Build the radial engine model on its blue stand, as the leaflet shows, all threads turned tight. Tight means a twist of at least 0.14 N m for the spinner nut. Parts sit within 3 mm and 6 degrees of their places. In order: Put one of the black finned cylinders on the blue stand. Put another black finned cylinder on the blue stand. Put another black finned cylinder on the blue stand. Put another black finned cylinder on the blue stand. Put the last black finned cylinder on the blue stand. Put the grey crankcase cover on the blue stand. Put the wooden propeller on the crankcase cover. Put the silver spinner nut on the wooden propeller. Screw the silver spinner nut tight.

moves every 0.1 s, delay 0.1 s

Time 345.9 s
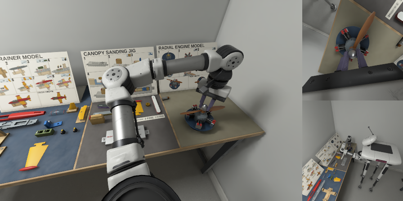C542 R560595341500600499421500562025e472555333 E489543

R500500500500536500500
R500500500500514501500
hold
hold
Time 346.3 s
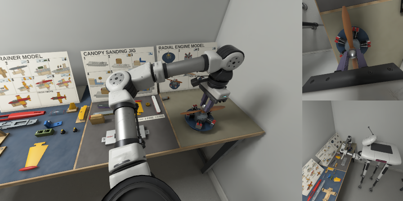C542 R560595341499600499475501597025e474559334 E489543

hold
hold
hold
R499500500500475500500
R499500500500451499500
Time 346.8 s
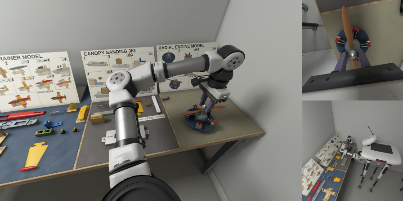C542 R560595341499600499471501596035e474559334 E489543

R499500500500441499500
R499500500500440500500
R499500500500439500500
R500500500500439500500
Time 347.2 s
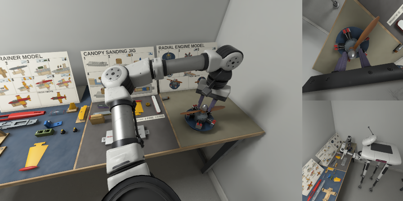C542 R560595341499600499409500541035e472553332 E489543

R499500500500440500500e497477491
R499499500500440500500e497486494
R499499499501440500500e498494497
R500500499500440499500e499501500
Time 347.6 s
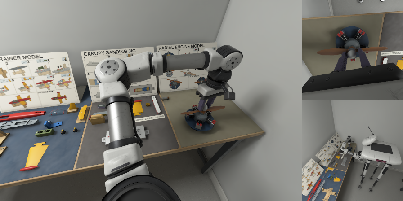C542 R559595341500600499411499455035e471545329 E489543

R501500499500439499500e499499499
R500500499500439500500e500504501
R500500499500440500500e500498499
R501500500500440500500e501501501
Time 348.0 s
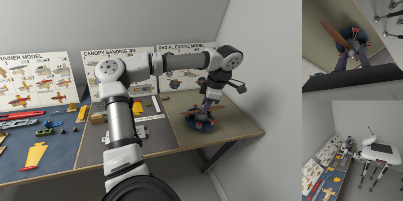C542 R559595341500600499479499402035e470545329 E489543

R501500500501440500500e501498500
R501500500501440500500e501504502
R500500499500439500500
R501500499500439499500e501502501
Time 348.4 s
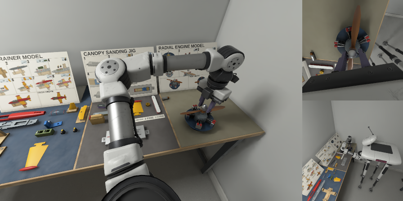C542 R560595341500600500553500415035e471546329 E489543

R501500500500440500500e501499500
R501501501500440500500e502503502
R501500501500439500500e502498500
R500500500500440500500e501499500
